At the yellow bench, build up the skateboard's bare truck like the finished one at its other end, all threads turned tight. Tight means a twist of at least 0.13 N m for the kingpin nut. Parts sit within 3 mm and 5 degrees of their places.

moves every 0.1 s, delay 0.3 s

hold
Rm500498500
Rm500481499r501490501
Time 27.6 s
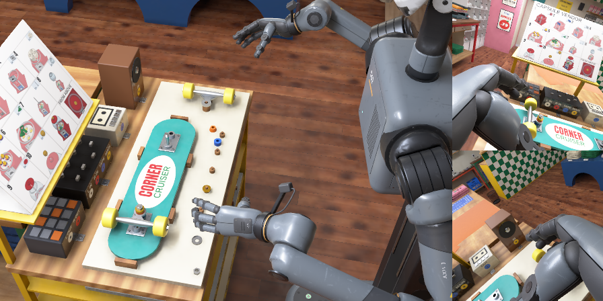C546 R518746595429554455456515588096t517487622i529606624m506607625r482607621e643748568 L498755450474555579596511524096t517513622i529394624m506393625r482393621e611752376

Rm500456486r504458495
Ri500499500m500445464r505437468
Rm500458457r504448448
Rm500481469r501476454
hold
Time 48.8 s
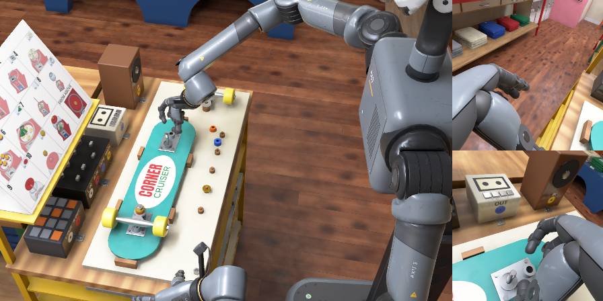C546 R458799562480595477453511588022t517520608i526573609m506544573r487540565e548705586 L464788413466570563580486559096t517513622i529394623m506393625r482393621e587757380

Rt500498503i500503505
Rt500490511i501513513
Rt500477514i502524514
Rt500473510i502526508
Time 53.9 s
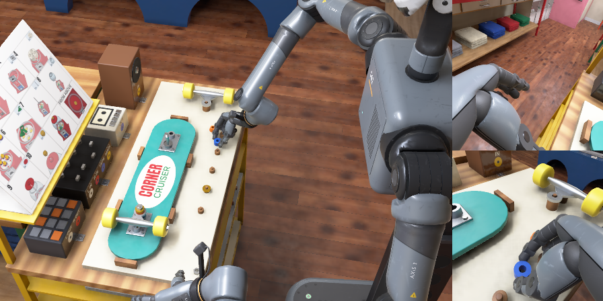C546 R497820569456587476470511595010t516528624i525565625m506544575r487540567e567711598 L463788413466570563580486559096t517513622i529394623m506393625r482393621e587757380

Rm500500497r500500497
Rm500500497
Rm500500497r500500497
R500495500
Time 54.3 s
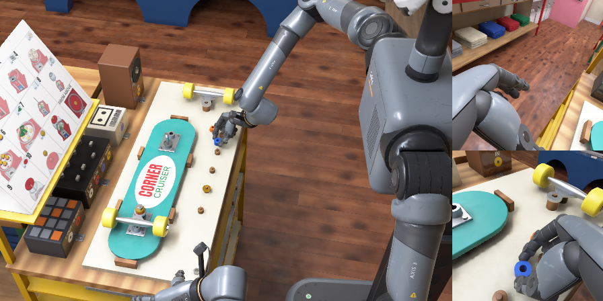C546 R497820569456587476470511595008t516529623i525564625m506544571r487541563e567711598 L463788413466570563580486559096t517513622i529394623m506393625r482393621e587757380

R500489500m500500497r500501497
R497480499
R492473498m500500497r500501498
R480469495
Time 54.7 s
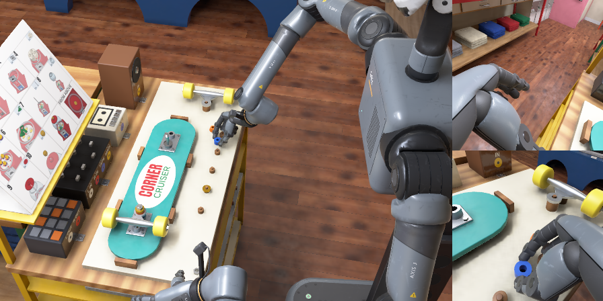C546 R496818570456587476470511595008t516529623i525564625m506544568r487541560e567710598 L463788413466570563580486559096t517513622i529394623m506393625r482393621e587757380

R467469493
R458471491m500501499r500501499
R454475490
R455481490e476498487
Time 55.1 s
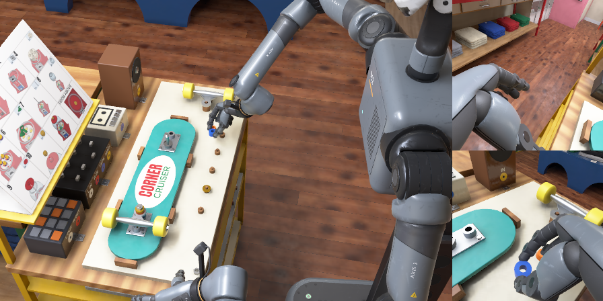C546 R488805568456586476470511595008t516529623i525564625m506544564r487542557e566704599 L464788413466570563580486559096t517513622i529394623m506393625r482393621e587757380

R458487491
R467495493
R476502494
R487503497
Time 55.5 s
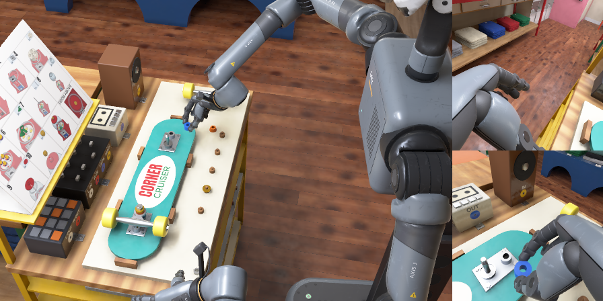C546 R471797564456586476470511595009t516529623i525564625m506545564r486543557e559703595 L463788413466570563580486559096t517513622i529394623m506393625r482393621e587757380

hold
hold
hold
hold
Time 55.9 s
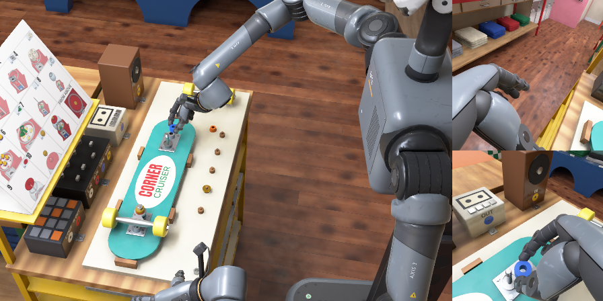C546 R462797562456587476470511595009t516529623i525564625m506545564r486543557e553705590 L463788413466570563580486559096t517513622i529394623m506393625r482393621e587757380

R494501497
R487502494
R487503493
R491504495
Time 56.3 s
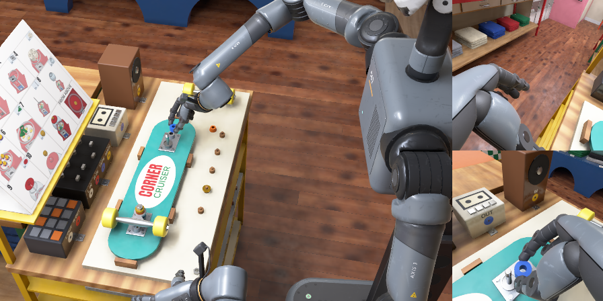C546 R462797562456586476470511595009t516529623i525564625m506545564r486543557e553705591 L463788413466570563580486559096t517513622i529394623m506393625r482393621e587757380

R495503498
R499502500
R500503502
R500503501
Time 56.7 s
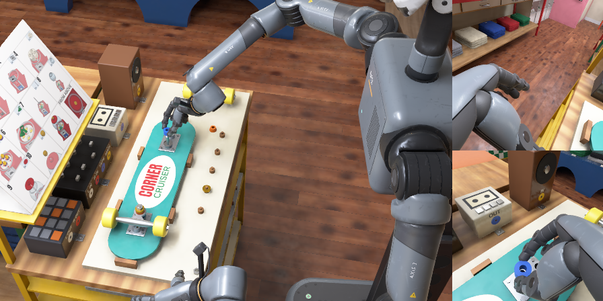C546 R457799559456586476470511595009t516529623i525564625m506545564r486543557e549708587 L463788413466570563580486559096t517513622i529394623m506393625r482393621e587757380

R500503500
hold
R501501500
hold
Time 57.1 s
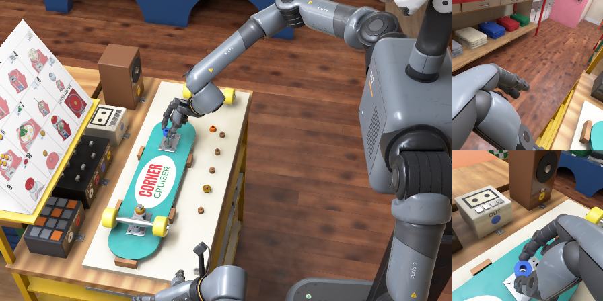C546 R457800560456586476470511595009t516529623i525564625m506545564r486543557e549709587 L463788413466570563580486559096t517513622i529394623m506393625r482393621e587757380

hold
R500500500
R500501500t502508498i499491497
R500507499t503513496i499486495
R500514500t503514496
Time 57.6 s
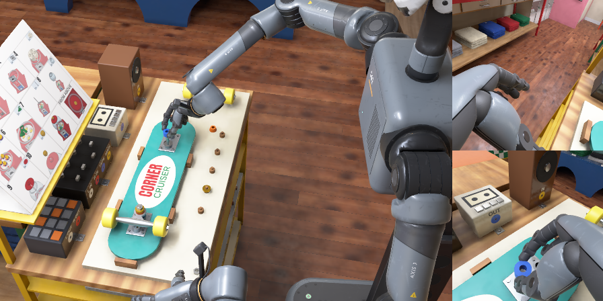C546 R457800560456586476470511595009t516529623i525564625m506545564r486543557e549709587 L463788413466570563580486559096t517513622i529394623m506393625r482393621e587757380

R500517500t503515496i499486495
R500517500
R500515500
R501513500
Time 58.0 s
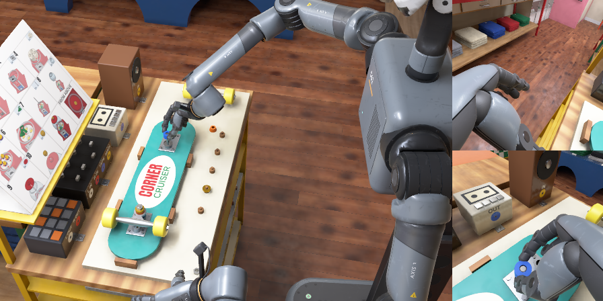C546 R457803559456586476470511595008t517530623i525564624m506545564r486543557e548710586 L463788413466570563580486559096t517513622i529394623m506393625r482393621e587757380

R501509500
R500506500
R500504500
hold
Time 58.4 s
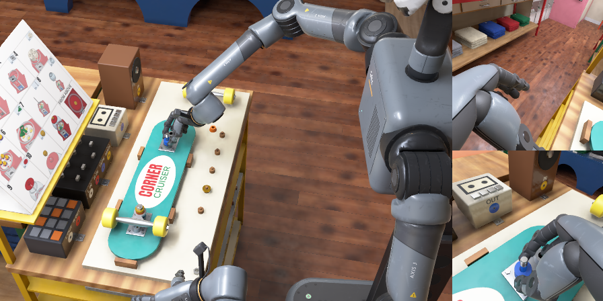C546 R457811559456586476470511595008t517530623i525563624m506545564r486543557e547715583 L463788413466570563580486559096t517513622i529394623m506393625r482393621e587757380

R500504500
hold
Rt501511497i499489497
R500502500t501504499i500496499
R501498500t500499500i500501500
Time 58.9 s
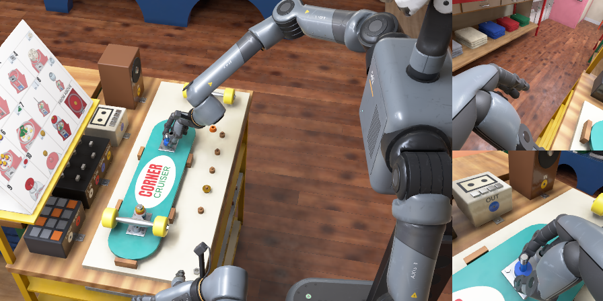C546 R457811559455586476470511595008t517530623i525563624m506545564r486543556e547715583 L464788413466570563580486559096t517513622i529394623m506393625r482393621e587757380

R503488502t500499500i500501500
R506477503t500498500i500501500
R508468504t500497500i500502500
R509468505t500495500i500504500m500500501
R506479503m500499505r500499505
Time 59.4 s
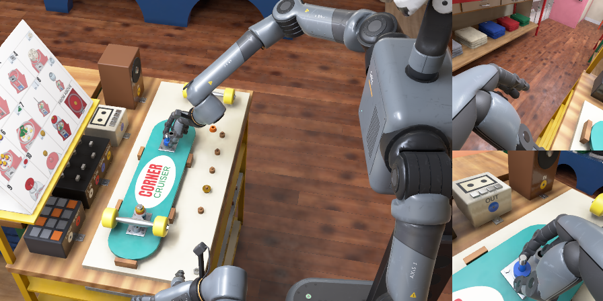C546 R458808560456586476470511595010t517528623i525565625m506545564r486543556e549712586 L463788413466570563580486559096t517513622i529394623m506393625r482393621e587757380

Rt500497500m500498507r500497506
Ri500501500m500499508r500498507
Ri500501500m500500506r500499505
Rt500499500r500500504
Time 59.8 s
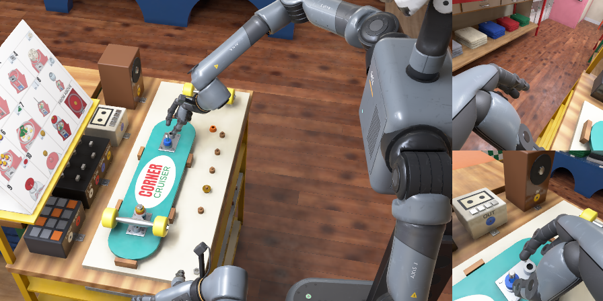C546 R461797561456586476470511595016t517524623i526569625m506544567r487542559e552706590 L464788413466570563580486559096t517513622i529394623m506393625r482393621e587757380

Rt500496501i501506502m500500506
Rt500485502i502518503m500504523
Rt500474501i502525501m500527543
Rt500470498i503528497m500552544
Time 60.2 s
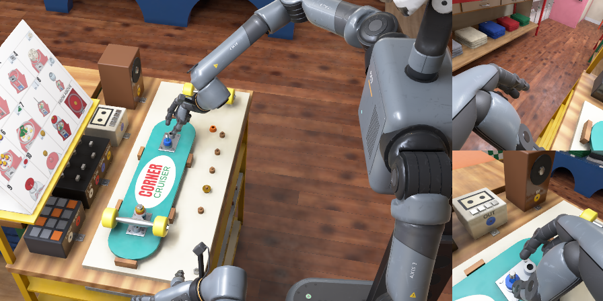C546 R461797561456586476470511595018t517523623i526570625m506544574r487540566e552706590 L463788413466570563580486559096t517513622i529394623m506393625r482393621e587757380

Rt500478496i502519496m500556526
Rm500536506
Rm500518500
Rm500507500
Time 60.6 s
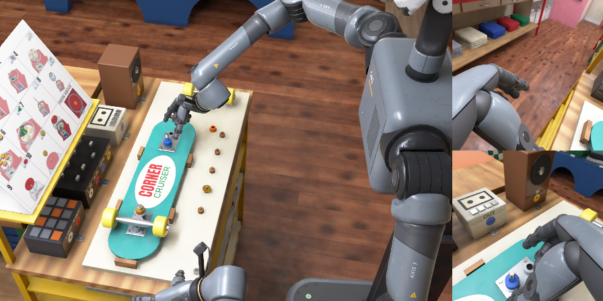C546 R461797561456586476470511595066t516498625i528596626m506567618r487540566e552706590 L463788413466570563580486559096t517513622i529394623m506393625r482393621e587757380

Ri500502499m500504500
hold
R502500505500501499500t500512502i500496501m500495500
R508499516498503498500t500518502i499491500m500490500
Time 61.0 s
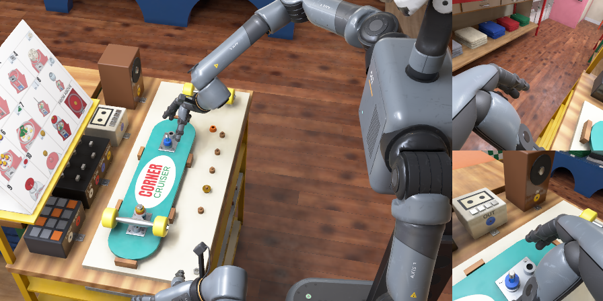C546 R461797561456586476470511595096t516487622i529604624m506606625r487540566e552706590 L463788413466570563580486559096t517513622i529394623m506393625r482393621e587757380

R514499529496504496500t500517502i499490500m500488500
R519498539495506495500t500513500m500488500
R521498545495508494500t500512500i499493499m500488500
R523499547494508494500t500514500i499490500m500488500
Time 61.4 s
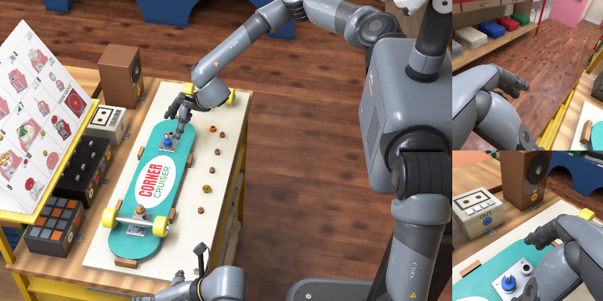C546 R462797564457587476472512595087t516497623i528598626m506602625r487540566e554705591 L463788413466570563580486559096t517513622i529394623m506393625r482393621e587757380

R522498547494508494500t500507500i499490500m500488500
R522498547495508494500t500504500i499489500m500488500
R523498548494507494500t500502500i499490500m500490500
R523499548494507494500i500495500m500495500
